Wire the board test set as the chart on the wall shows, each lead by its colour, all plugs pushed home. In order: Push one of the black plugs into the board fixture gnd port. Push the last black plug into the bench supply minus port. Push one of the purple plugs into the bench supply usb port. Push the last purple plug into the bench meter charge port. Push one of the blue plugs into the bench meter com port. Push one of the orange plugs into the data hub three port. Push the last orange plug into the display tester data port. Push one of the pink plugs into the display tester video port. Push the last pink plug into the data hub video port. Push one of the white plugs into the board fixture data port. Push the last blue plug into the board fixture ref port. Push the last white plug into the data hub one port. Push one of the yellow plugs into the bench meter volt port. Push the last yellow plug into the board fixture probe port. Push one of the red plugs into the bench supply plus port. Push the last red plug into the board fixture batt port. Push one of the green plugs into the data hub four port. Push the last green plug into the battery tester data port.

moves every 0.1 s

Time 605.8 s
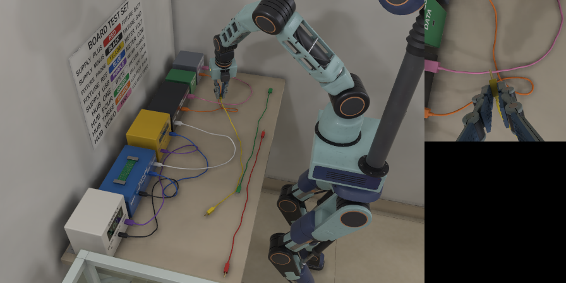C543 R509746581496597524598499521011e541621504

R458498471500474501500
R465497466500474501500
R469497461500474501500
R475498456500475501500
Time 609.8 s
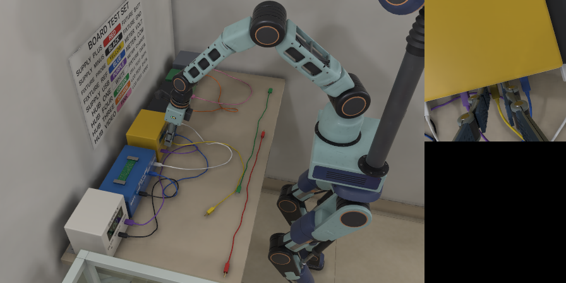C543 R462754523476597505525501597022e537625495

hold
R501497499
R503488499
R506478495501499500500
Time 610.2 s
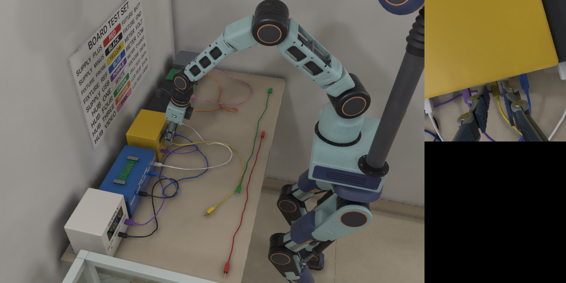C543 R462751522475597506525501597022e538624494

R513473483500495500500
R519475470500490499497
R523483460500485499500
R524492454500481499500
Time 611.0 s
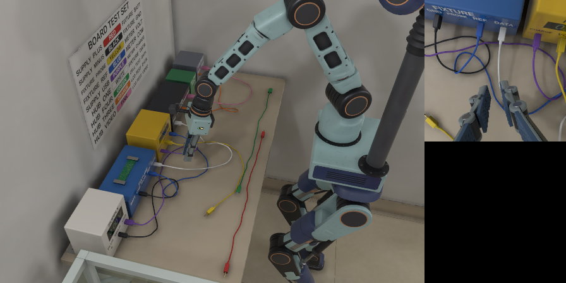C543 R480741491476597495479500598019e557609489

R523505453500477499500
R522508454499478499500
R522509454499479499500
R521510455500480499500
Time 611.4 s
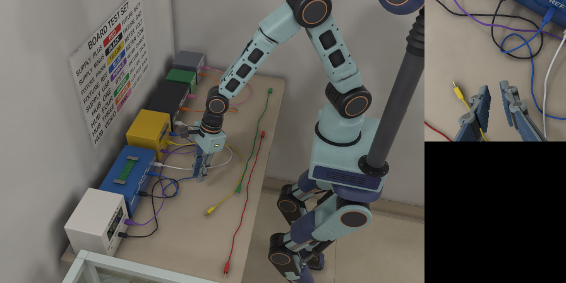C543 R492745468480597487444500583019e559608488

R520510458500483499500
R517509462499487500500
R514507471499490500500
R512505478500493499500
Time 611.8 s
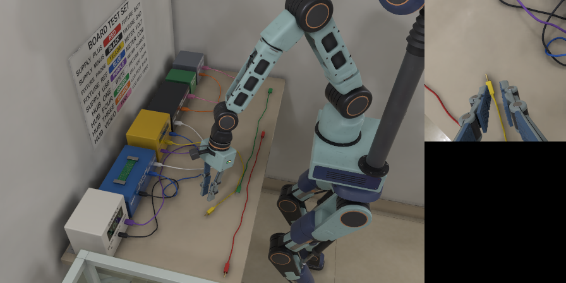C543 R498748454483597483430500572019e559609484

R506503488
R501501496499499500500
hold
hold
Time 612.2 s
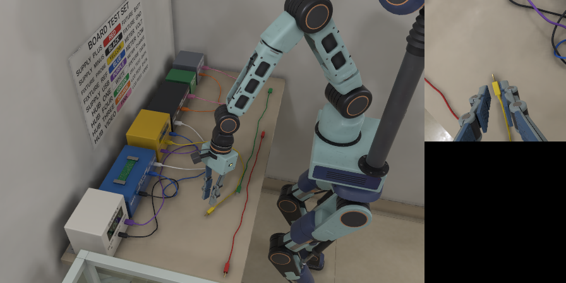C543 R500749452484597482428501570019e558609483

R502510501500499500500
R503521503500498500500
R503528503500497500500
R502527503500497500500
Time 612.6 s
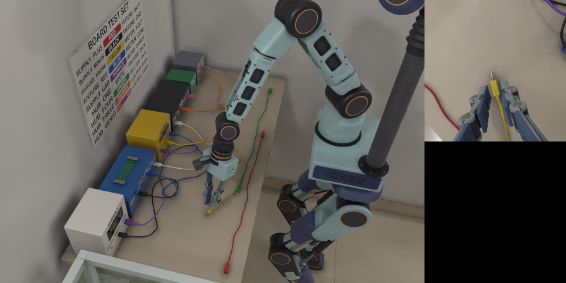C543 R501758452485597482426501567019e553613483

R502522501
R501515500
R500507500
hold
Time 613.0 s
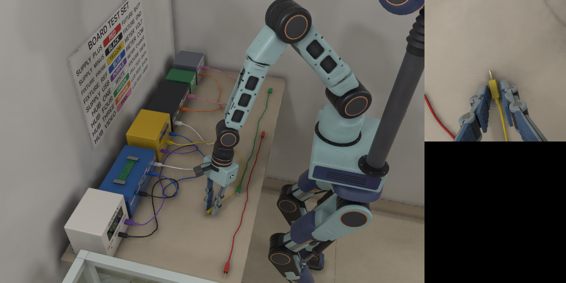C543 R501763453485597482425501566019e547617484

hold
R500500500500500500481
hold
hold
hold
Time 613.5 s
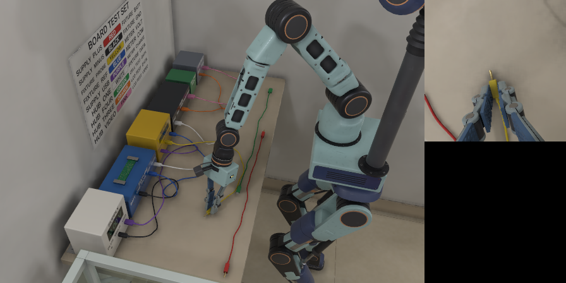C543 R501763453485597482425501566011e547617484

hold
hold
R500489500500502500500
R499477501500505500500
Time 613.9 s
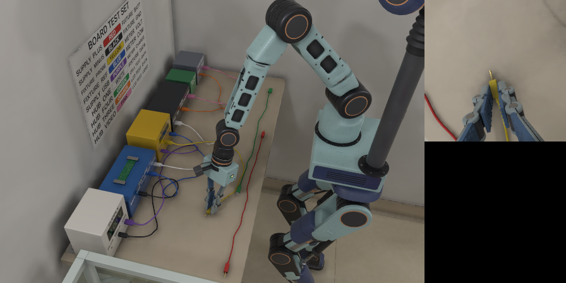C543 R501762453485597482426501567011e549616484

R493469503500511500500e526483490
R485468506500518500500e526486485
R476474509500523500500e518492483
R471483512500525500500e508500482
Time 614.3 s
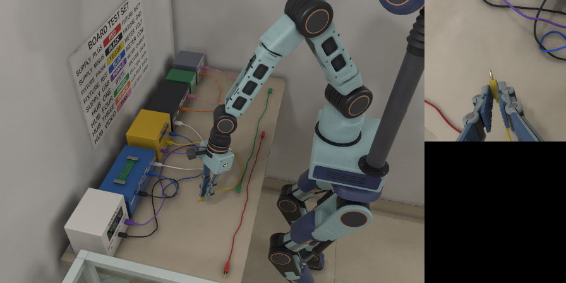C543 R495749455481597486445501583011e558610479

R468491513500526501500
R468495513500527501500
R468496513500527501500
R467497513500526501500
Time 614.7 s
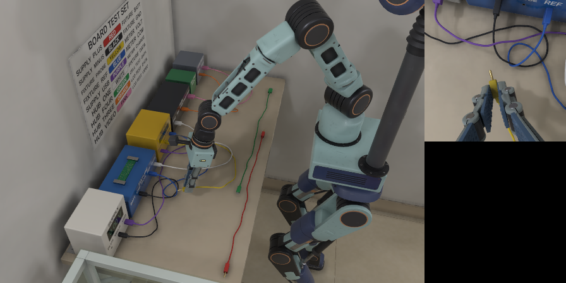C543 R481746461477597495482501598011e557614470

R465498514501525501500
R463499515501525501500
R462504515501521501500
R463511515500515501500
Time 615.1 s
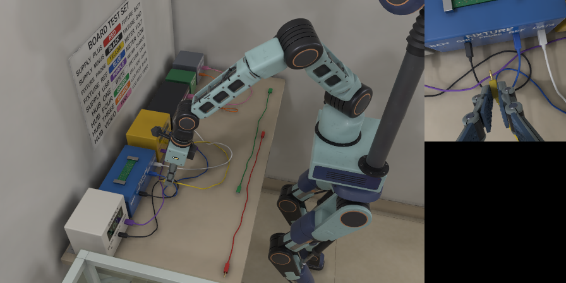C543 R465746467476597505518500598011e550623462

R472520511500508501500
R483524506
R488518503
R489508503
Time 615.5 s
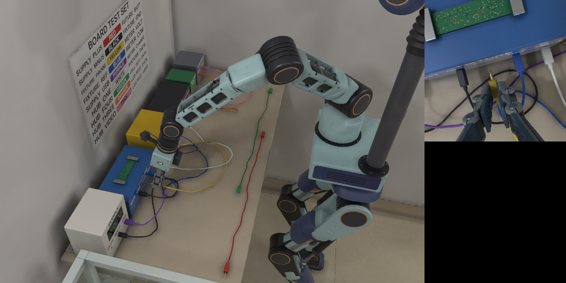C543 R456754470476597507525500597011e541632461

R493502503
hold
hold
hold
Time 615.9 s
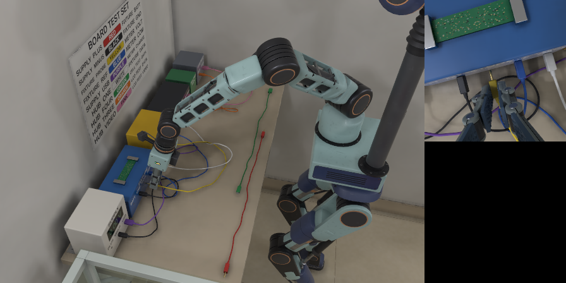C543 R454755471476597506525500597011e540633462

R500499499
hold
hold
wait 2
R497500501
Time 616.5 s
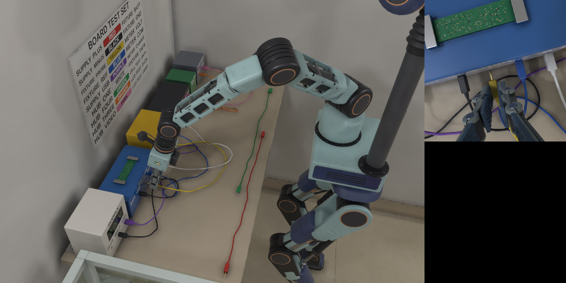C543 R454755471476597506525500597011e540633462

R494501501
R493501502
R493500502
R493500502
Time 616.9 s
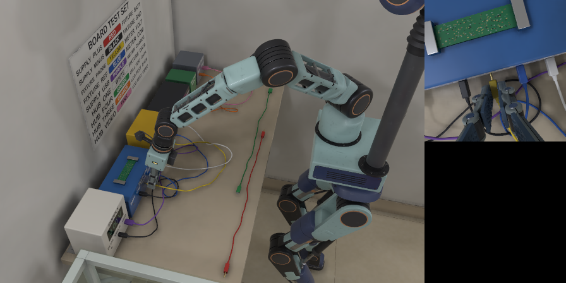C543 R452755471476597506525500597011e539635462

R493500502
R493500502
R494500501
R493500502
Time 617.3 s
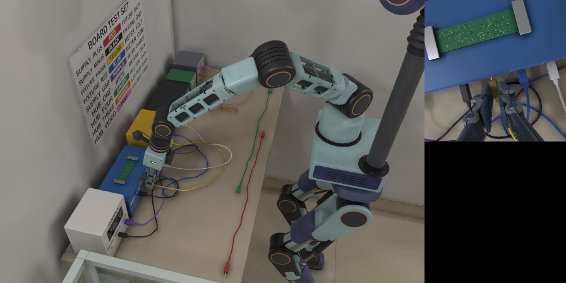C543 R450755472477597506525500597011e538636463

R492500502
R491501502
R491501502
R490501502
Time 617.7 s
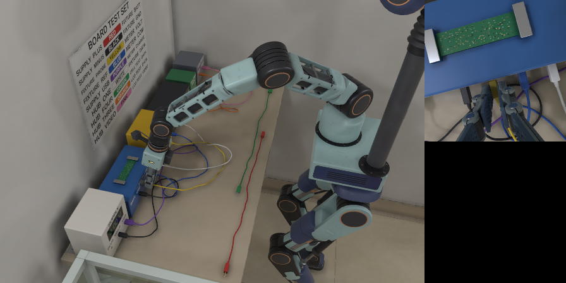C543 R449755472477597506525500597011e537637463

hold
R493501502
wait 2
R496501501
R498501500500500502511
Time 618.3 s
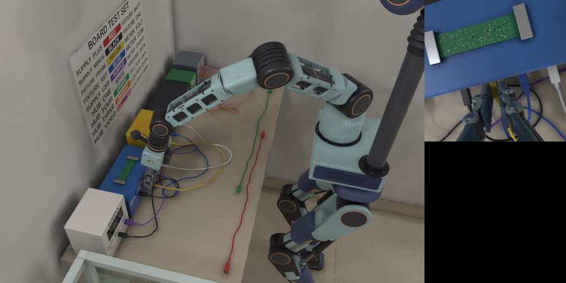C543 R449755472477597506525500597011e537637463

hold
R500501500
hold
R501497500
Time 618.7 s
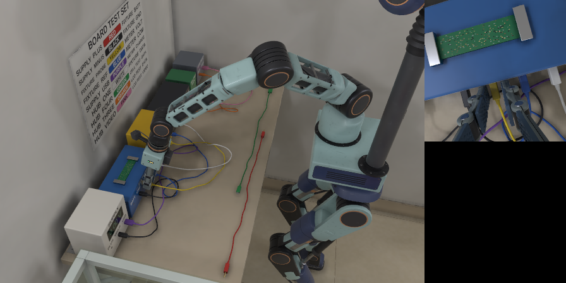C543 R448755472476597506525500597022e537636463

R503488499
R507478496500499500500
R516473486500493501500
R525475476501487501497
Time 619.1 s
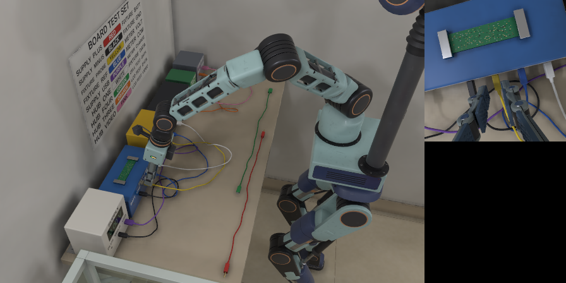C543 R452747470474597505521501598022e542630463

R531482467501482501500
R533491463501480501500
R532496464500478502500
R532497464500476502500
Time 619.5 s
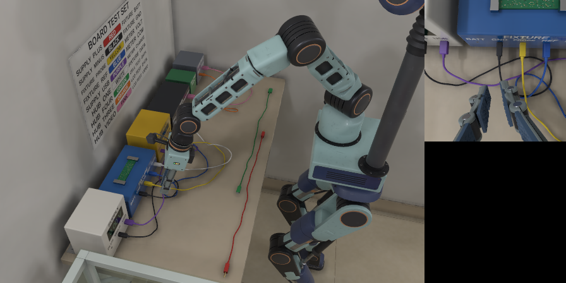C543 R464742456471596499495500600019e554619464

R531498466500476501500
R531499465499475501500
R529501467498475502500
R529502466498475502500
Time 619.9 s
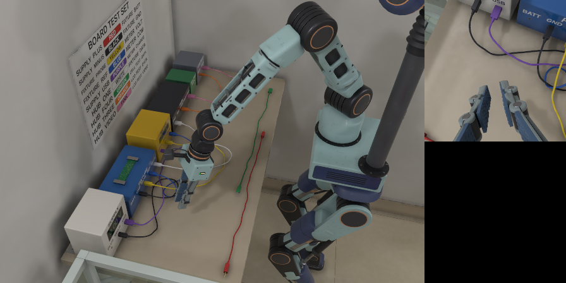C543 R480741440471594485455500589019e559613469

R528504466499475501500
R528505466499475501500
R528507467498475501500
R530508465497475501500
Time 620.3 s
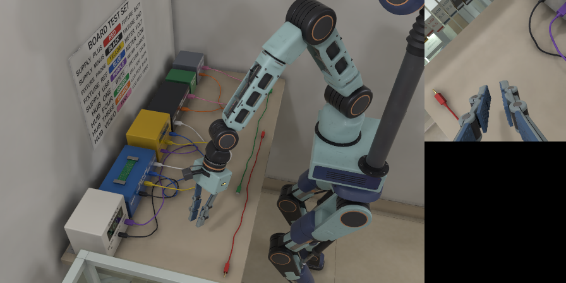C543 R492743425476593474425499566019e558612474

R530509464497476501500
R530509463498477500500
R528508465498481500500
R525508468498484500500
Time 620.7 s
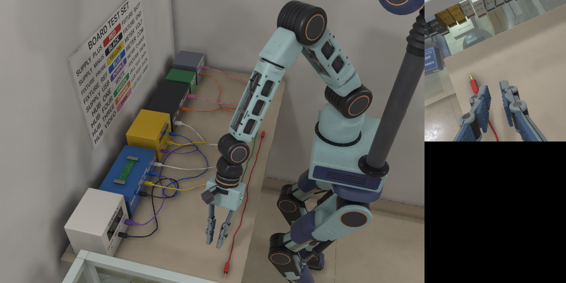C543 R505747409486592464407500537019e554615475

R521506474498488500500
R516505480498491500500
R508502490
R502501497
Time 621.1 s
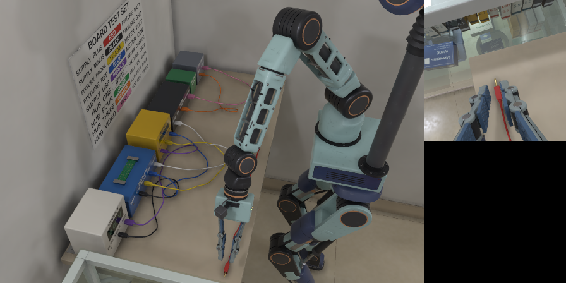C543 R512749401490591461403500525019e551617473

hold
R500500500
R500501501
R501510503
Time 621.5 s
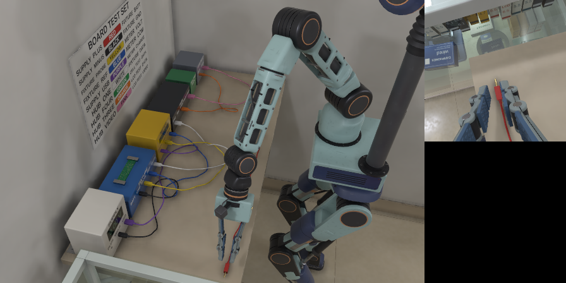C543 R512749401490591461403500525019e551617473

R502520505
R502526505500501499500
R501526503
R500522502500501500500
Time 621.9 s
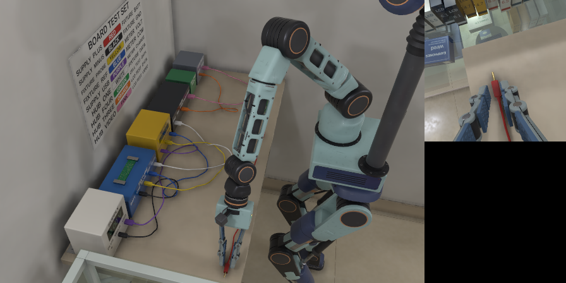C543 R513761403491591461403501526019e545623472

R500515501
R500507501
hold
hold
R500500500500500500481
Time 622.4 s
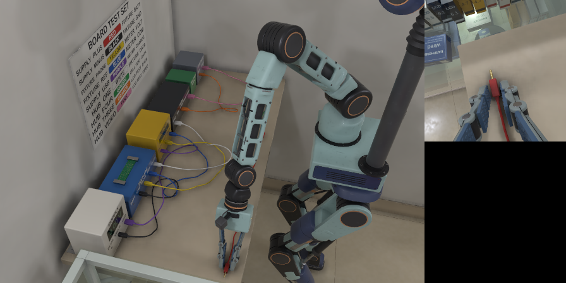C543 R513763403490591461403501526019e543625472

hold
hold
hold
hold
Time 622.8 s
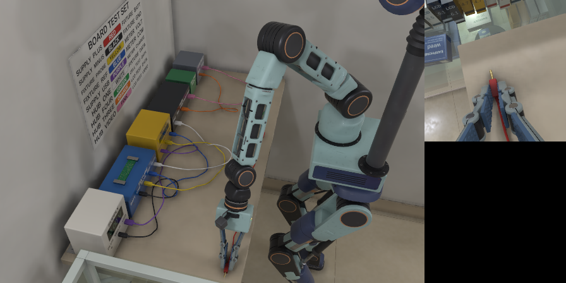C543 R513763403490591461403501526011e543625472

hold
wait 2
R500487500500502500500
R498475500500505500500
R489467501500512500500
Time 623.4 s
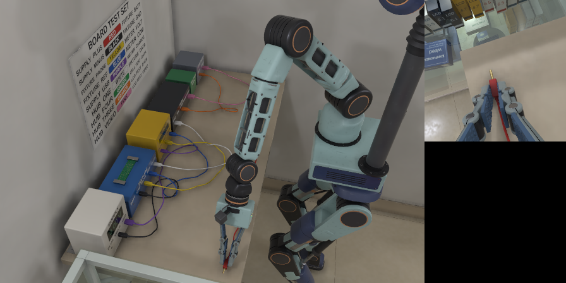C543 R512756403488591461405501532011e546621472

R479468502500519500500
R469476503500524500500e530487477
R462485503500527500500e525496470
R460492502500528501500e519504467
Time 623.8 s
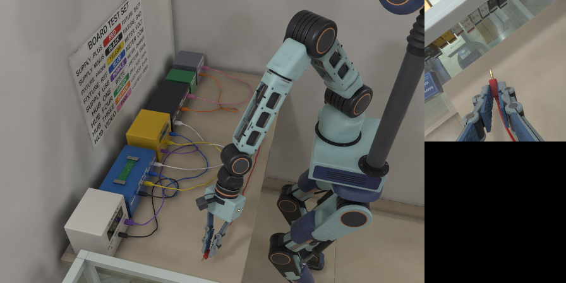C543 R498747404476591468423502564011e558616464

R461496502500527501500e517510464
R462497502500528501500e516514461
R463498502501528501500
R462498502501528502500
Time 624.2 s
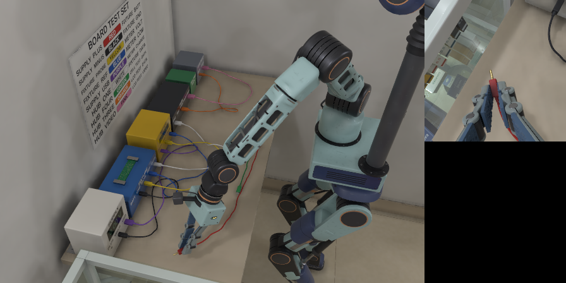C543 R481746405465592481455501589011e564622449

R462498502500528502500
R461498502500528501500
R460499502501527501500
R457499502501526501500
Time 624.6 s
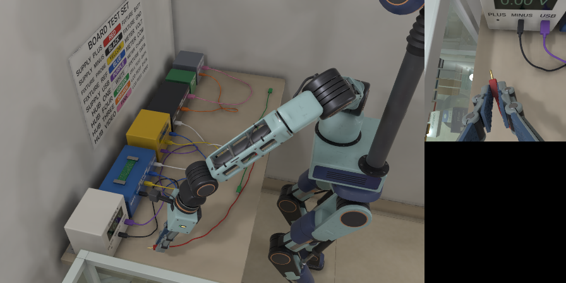C543 R464745406460591498495500600011e566636433

R455500502500525501500
R453504504500522501500
R455511504500516502500
R467521503499509502500
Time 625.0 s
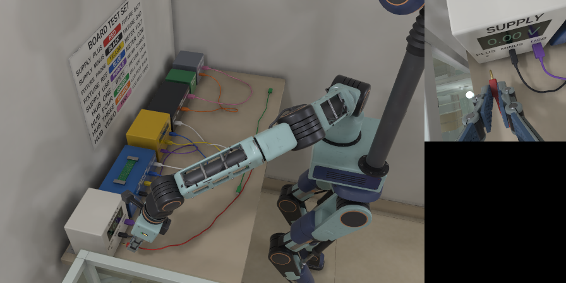C543 R446747407460591511523498597011e553658429

R481526502
R486518502499499501500
R487508503
R492502502
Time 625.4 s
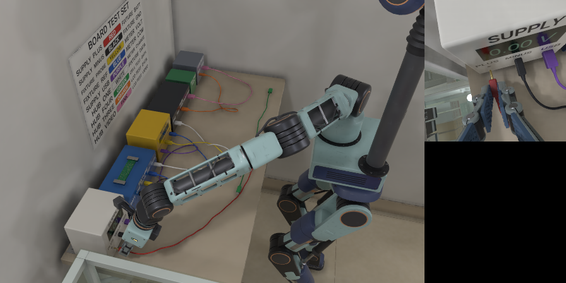C543 R439755409460591511525499597011e546667432

hold
hold
R500500500
R499500500
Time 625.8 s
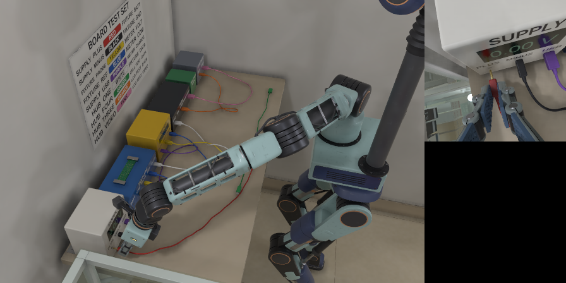C543 R438755409460591511525500597011e545667432

R497500501
R494501502
R493501502
R493500502
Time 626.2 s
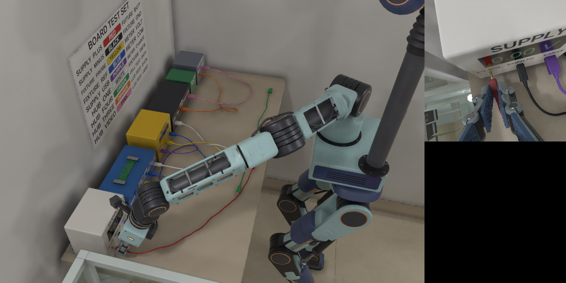C543 R436755409460591511525500597011e543669433

R493501502
R494501502
R494501502
R494501502
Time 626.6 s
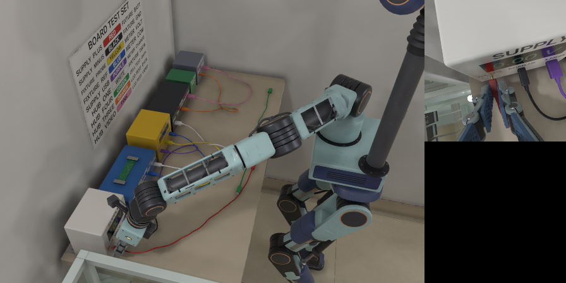C543 R435755410460591511525500597011e542670435

R493501502
R492501502
R492501502
R491501503
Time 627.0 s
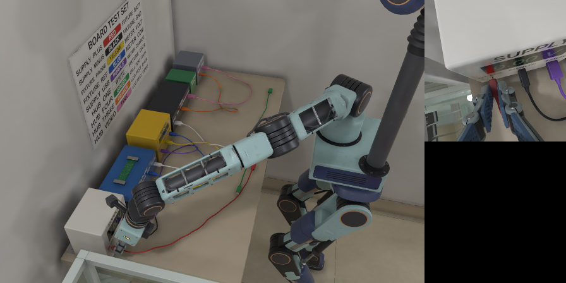C543 R434755410461591511525499597011e540672436

R491501503
R491501503
R494501502
hold
hold
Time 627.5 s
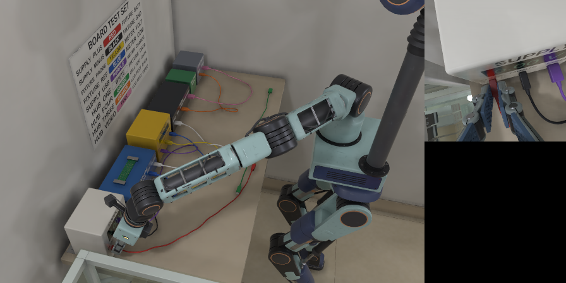C543 R433755410461591510525500597011e539672437

R496501501
R498501501500500502511
R499501501
hold
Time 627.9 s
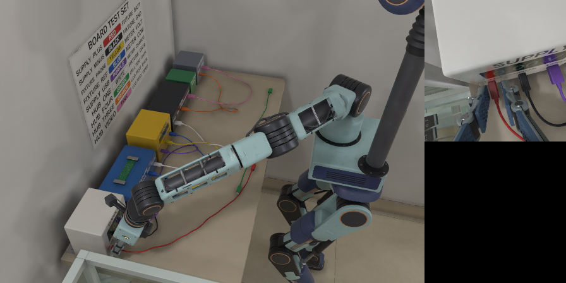C543 R433755410460591511525500597022e540671436

hold
R501498499
R503487500
R508475502500501500500
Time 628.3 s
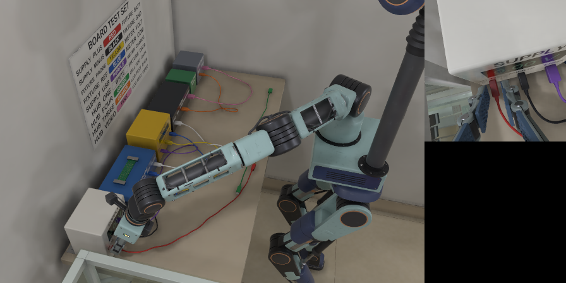C543 R434752410459591510525500597022e542669435

R521472512500506499500
R534476524500512498497
R542484532500516498497
R546492537500519498500
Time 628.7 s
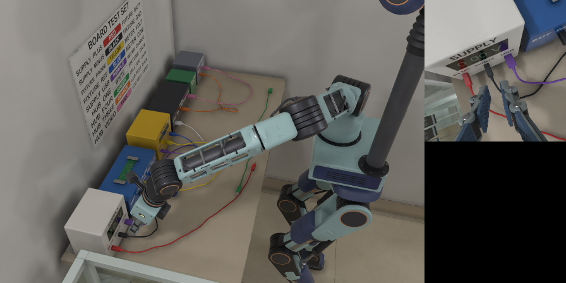C543 R449743421463592517543501591019e554652431

R545497538499520497500e531477491
R544498538499522497500e527482493
R544498538499523497500e523484496
R544498538499523497500
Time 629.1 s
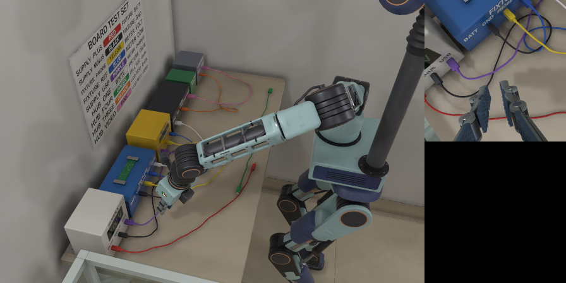C543 R466742436471593524566501575019e567642429

R543499537499524497500
R542500537499525497500
R541501537499525497500
R541502537498524498500
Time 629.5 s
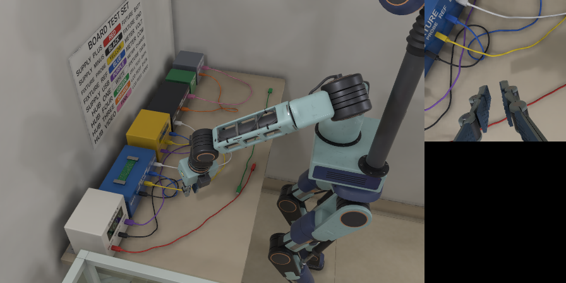C543 R487741454485595529590500543019e575636429

R541503537498524498500e511492501
R541505537498524498500
R540506537498524498500
R541507538498524498500
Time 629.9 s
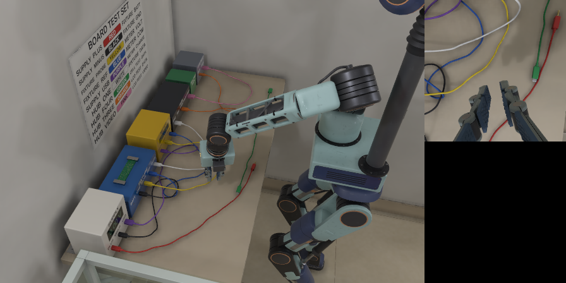C543 R505743470498596528600500509019e579631431

R542507538498522499500
R543507539499522499500
R542507539499520499500e501493506
R541507538499519500500e498493508
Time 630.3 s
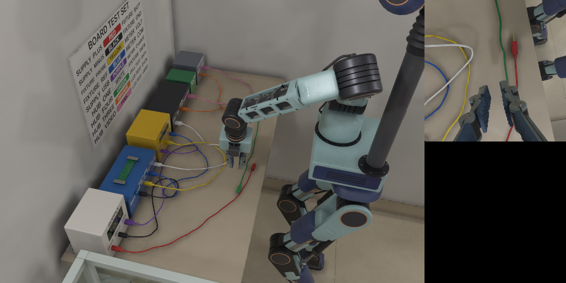C543 R523747487506597525597499477019e580626435

R538506535499516500500e497491510
R534505531499513500500e495492510
R526504524499509500500
R520504518500506499500
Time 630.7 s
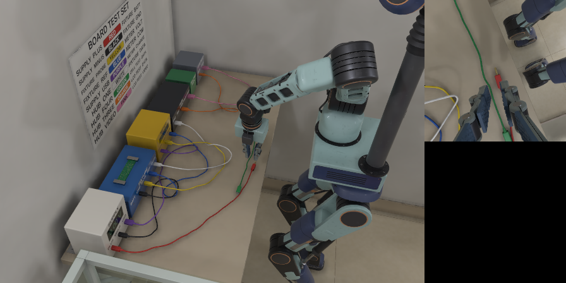C543 R537749499510597521592499460019e578622440

R511502510501503499500
hold
hold
R499500500500500500500
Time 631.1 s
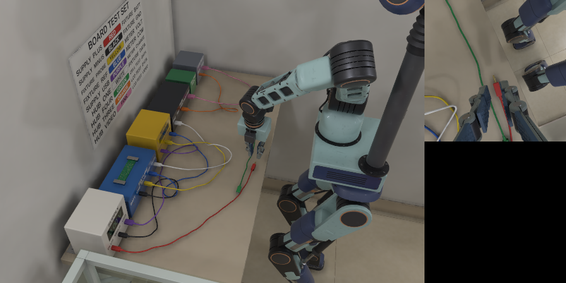C543 R539749501511597522591499459019e578622440

hold
R500502499
R499511497500498500500
R498520495500497500500
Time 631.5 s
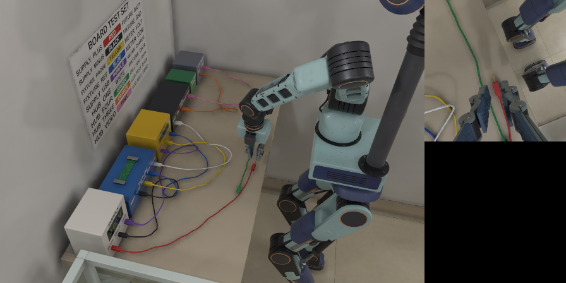C543 R538752500511597522592499460019e576622440

R497526495500496500500
R498527495500496500500
R499522497
R500514499
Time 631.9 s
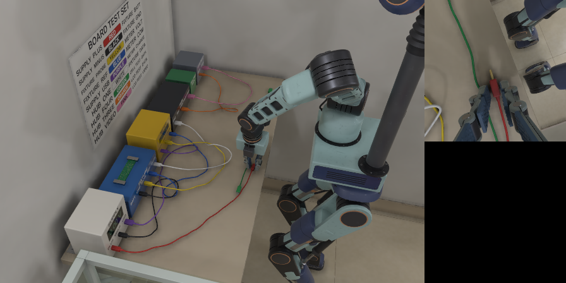C543 R538762498510597523593499464019e568627439

R500507500
hold
hold
hold
R500501500500500500481
